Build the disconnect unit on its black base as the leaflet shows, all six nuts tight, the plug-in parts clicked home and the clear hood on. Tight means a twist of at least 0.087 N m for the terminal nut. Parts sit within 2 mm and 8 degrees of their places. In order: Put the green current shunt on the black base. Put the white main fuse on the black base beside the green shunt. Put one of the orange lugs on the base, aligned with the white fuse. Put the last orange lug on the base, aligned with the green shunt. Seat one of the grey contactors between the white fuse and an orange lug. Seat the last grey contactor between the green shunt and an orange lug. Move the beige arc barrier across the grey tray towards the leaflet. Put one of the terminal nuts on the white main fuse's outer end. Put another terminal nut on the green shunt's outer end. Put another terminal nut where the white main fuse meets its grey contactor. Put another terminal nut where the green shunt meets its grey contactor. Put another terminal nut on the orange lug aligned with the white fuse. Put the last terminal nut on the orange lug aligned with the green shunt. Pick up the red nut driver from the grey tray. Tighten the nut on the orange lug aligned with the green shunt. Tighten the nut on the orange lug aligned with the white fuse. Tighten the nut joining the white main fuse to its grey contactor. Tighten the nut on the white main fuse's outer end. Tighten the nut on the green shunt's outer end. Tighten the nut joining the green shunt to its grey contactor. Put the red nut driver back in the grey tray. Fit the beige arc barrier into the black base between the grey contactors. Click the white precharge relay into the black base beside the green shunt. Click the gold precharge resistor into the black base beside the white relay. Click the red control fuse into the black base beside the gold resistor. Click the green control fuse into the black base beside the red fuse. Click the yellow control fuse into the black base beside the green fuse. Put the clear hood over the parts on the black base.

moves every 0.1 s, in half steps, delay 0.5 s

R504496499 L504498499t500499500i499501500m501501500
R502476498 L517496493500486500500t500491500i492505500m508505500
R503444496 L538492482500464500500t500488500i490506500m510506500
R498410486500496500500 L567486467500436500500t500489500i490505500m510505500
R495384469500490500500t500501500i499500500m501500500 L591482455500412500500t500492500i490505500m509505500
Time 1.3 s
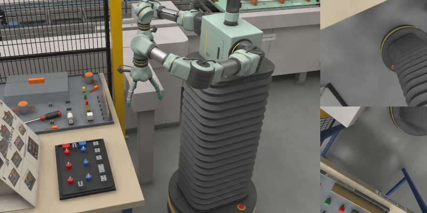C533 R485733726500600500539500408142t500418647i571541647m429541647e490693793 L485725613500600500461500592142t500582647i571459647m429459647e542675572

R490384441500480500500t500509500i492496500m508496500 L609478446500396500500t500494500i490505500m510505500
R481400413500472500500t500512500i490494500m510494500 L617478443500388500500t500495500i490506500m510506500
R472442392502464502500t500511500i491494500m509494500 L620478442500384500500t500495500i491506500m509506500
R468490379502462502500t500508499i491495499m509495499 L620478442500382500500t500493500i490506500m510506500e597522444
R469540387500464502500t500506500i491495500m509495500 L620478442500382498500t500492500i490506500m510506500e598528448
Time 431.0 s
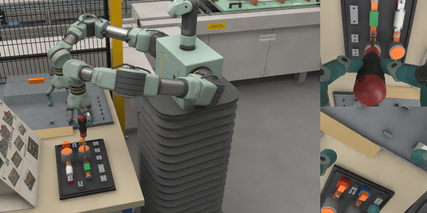C533 R397748632500600500596500526104t500440647i552530647m448530647e421681698 L428731568500600500419500442025t500518645i519487646m483488646e481657523

L504496499500656500500
L503496501500656500500
L502496499500656500500
L502496499501656502500
L503496498501656502500
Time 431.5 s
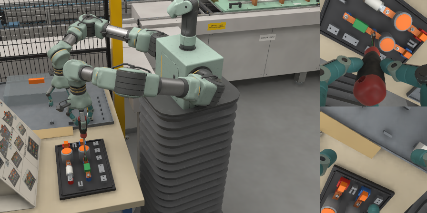C533 R397748632500600500596500526104t500440647i552530647m448530647e421681698 L428731568500600500409500542025t500518645i519487646m483488646e482657523

L504496499501656502500
L504496499500656500500
L504496499500656500500
L504496499500656500500t501487494i468511480
L504496499500648500500
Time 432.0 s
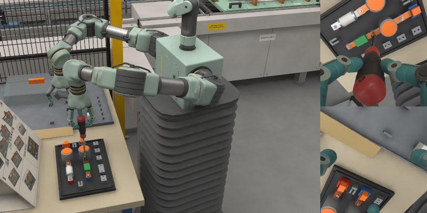C533 R397748632500600500596500526104t500440647i552530647m448530647e421681698 L428731568501600500482500598025t500518646i519487646m483488646e481656524

L504492499500598500500
L503486498500532500500
L503486501500452500500
L503490501500392500500
L504494499500356500500
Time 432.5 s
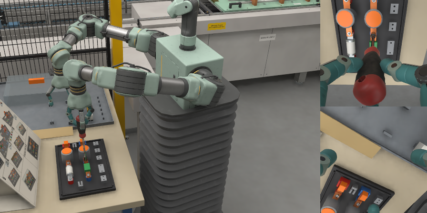C533 R397748632500600500596500526104t500440647i552530647m448530647e421681698 L428731568500600500583500556025t500518646i519487646m483488646e482656524

L504498499500340500500e498500504
L503496498500336500500
L503498498500336500500
L503496498498336501500
L504498499498336501500
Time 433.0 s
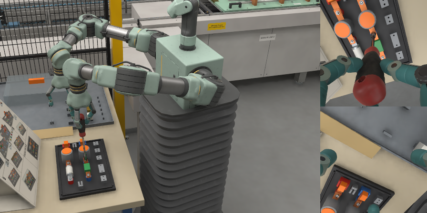C533 R397748632500600500596500526104t500440647i552530647m448530647e421681698 L428730568501600500582500558025t500518646i519487646m483488646e482655524

L504498499498336501500
L504496499501336502500
L504496499501336502500
L503496498501334502500t501488495i467511480
L503498501500334500500
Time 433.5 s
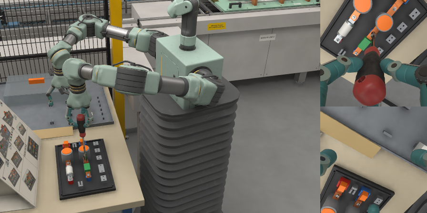C533 R397748632500600500596500526104t500440647i552530647m448530647e421681698 L428730568501600500485500599025t500518646i519487646m483488646e482655524

L503498501500334500500
L503498501500336500500
L504496499500336500500
L504496499500336500500
L503496498500334500500e496502505
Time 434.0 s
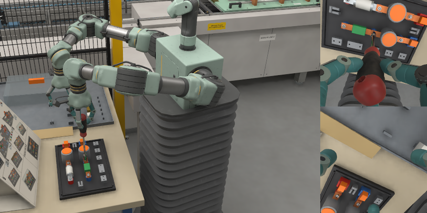C533 R397748632500600500596500526104t500440647i552530647m448530647e421681698 L428730568500600500409500541025t500518646i519487646m483488646e482655523

L503496498500334500500
L503496498500334500500
L504496499500334500500
L504498499500336500500
L504498499500336500500
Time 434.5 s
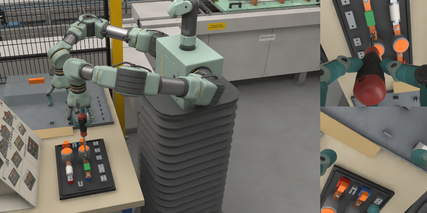C533 R397748632500600500596500526104t500440647i552530647m448530647e421681698 L428730568500600500430500428025t500518646i519487646m483488646e482656523

L504498499500344500500
L502496499500384500500
L502496499500432500500
hold
L504498499
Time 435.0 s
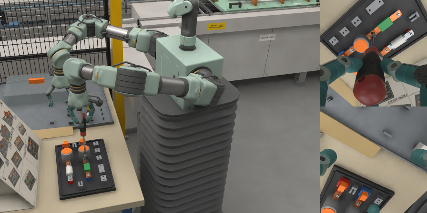C533 R397748632500600500596500526104t500440647i552530647m448530647e421681698 L428730568500600500534500406025t500518646i519487646m483488646e482656524

hold
hold
hold
L503498498
hold
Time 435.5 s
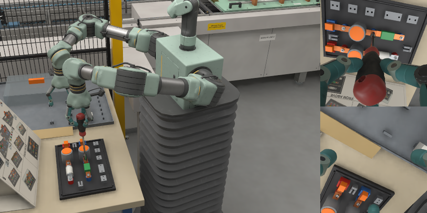C533 R397748632500600500596500526104t500440647i552530647m448530647e421681698 L428730568501600500583499444025t500518646i519487646m483488646e481656524

L502504496
L503508498501508502500
L503508498501546502500
L504504499501592502500t501488494i467510479
L504498499500630500500
L504496499500648500500
L504496499500652500500t501489495
L504496499500654500500t501489495
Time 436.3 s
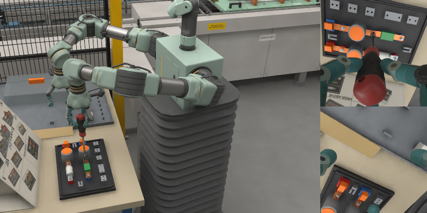C533 R397748632500600500596500526104t500440647i552530647m448530647e421681698 L428731567500600500582500442025t500518646i519487646m483488646e481657523

L504496499500654500500t501489495
L504496499500656500500t501489495
L504496499500656500500t501489495
L504496499500656500500t501489495
L504496499500656500500t501489495
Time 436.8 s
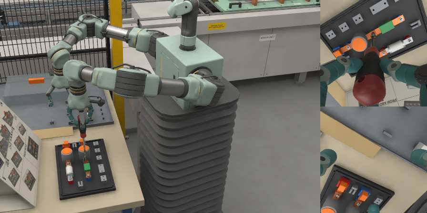C533 R397748632500600500596500526104t500440647i552530647m448530647e421681698 L428732568500600500509500400025t500518646i519486646m483488646e482657523

L504496499500656500500t501489495
L504496499500656500500t501489495
L504496499500656500500t501489495
L504496499500656500500t501489495
L503496501500656500500t501489495
